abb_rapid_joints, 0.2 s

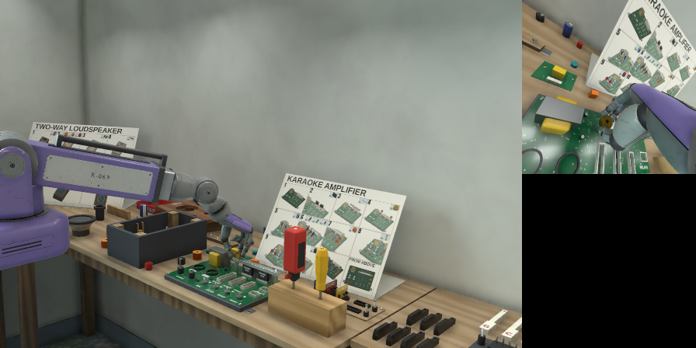R joints 20 76 15 0 -39 0, 613 -185 73, 0 0 -100, 94 -33 0, 17, tips 14 30 122, 24 62 122, 6 63 123, -8 28 65, -17 31 56. Torso joints 690. Base. Camera -518 -1331 646, 72 67 -21, 69 -73 3
MoveAbsJ [19.8,76.5,14.8,0.4,-39.4,-0.5], vmax, fine, tool0;
g_MoveTo 17.1;
Set_thumb [14.3,30.4,121.6];
Set_index [24.4,61.8,122.5];
Set_middle [6.1,63.2,123.3];
Set_ring [-7.7,27.8,64.9];
Set_little [-16.6,31.4,56.4];
Set_torso [689.9];
Set_base [0.0,0.0,0.0];

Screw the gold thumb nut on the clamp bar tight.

MoveAbsJ [19.8,76.5,14.8,0.7,-39.5,-1.0], vmax, fine, tool0;
g_MoveTo 2.9;
Set_thumb [15.3,33.4,120.6];
Set_index [23.9,59.3,122.0];
Set_middle [6.1,60.2,122.3];
Set_little [-16.2,31.5,56.9];
Set_base [0.0,0.1,0.0];
